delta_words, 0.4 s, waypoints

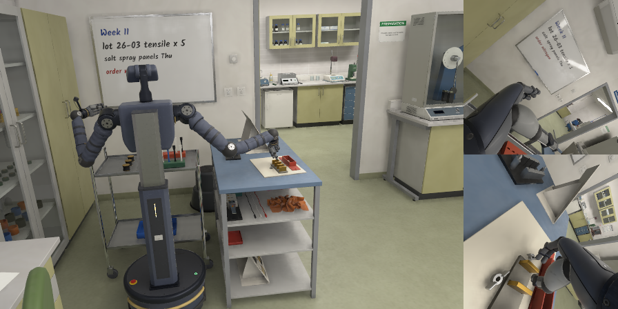R 263 744 2205, 34 94 7, -21 0 98, 31, tips 15 24 124, 23 70 125, 6 69 125, -10 40 66, -21 39 59. L -896 381 2373, 86 -8 50, 50 -4 -87, 96, tips 15 12 123, 21 -106 124, 4 -106 125, -13 -107 122, -28 -104 102. Base. Camera 1661, -1 31 95, 100 4 0

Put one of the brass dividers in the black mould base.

R right 1 down 10 away 1 tipaway 0 close 11t500506500i500493500m500493500r500500499l500500499 L right 0 B500500500
